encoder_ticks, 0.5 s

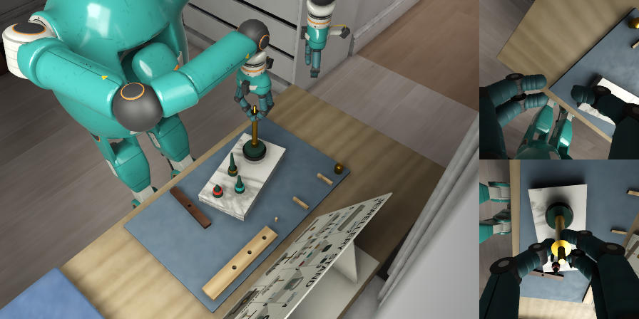R joints 102 18 -70 89 90 -92 78, 389 109 208, 1 1 -100, 97 22 1, 0, tips 0 -11 145, 12 9 146, -12 3 145. L joints 86 92 -71 117 -80 83 -5, 402 339 223, 1 0 -100, 65 -76 0, 26, tips 0 22 129, 12 -21 130, -12 -21 131. Torso joints 469. Base. Camera 915 -478 980, -45 45 -77, 73 69 -2
3211,2255,1250,3055,3067,997,2937,0,0,-11,145,12,9,146,-12,3,145,3028,3096,1237,3379,1139,2995,1996,26,0,22,129,12,-21,130,-12,-21,131,469,0,0,2048

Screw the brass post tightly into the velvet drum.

3216,2245,1250,3045,3068,991,3662,0,0,17,127,12,-21,128,-12,-8,139,3031,3099,1238,3381,1140,2996,1997,25,0,21,129,12,-21,131,-12,-21,131,468,0,0,2048
